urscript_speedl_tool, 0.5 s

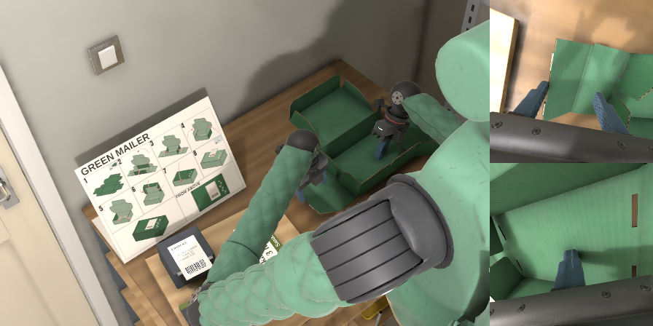R 304 1500 1315, -32 92 -25, 72 40 56, 0. L 91 1457 1160, 13 99 10, 77 -16 62, 72. Base. Camera 1515, -5 75 66, 100 7 0

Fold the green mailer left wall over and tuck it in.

speedl(in_tool([0.000, 0.001, -0.001, 0.00, 0.00, 0.00]), a=5) # right
rq_move(255) # right
speedl(in_tool([-0.001, 0.063, -0.025, -0.13, 0.00, 0.00]), a=5) # left
rq_move(184) # left
set_base([0.000, 0.000, -0.002])
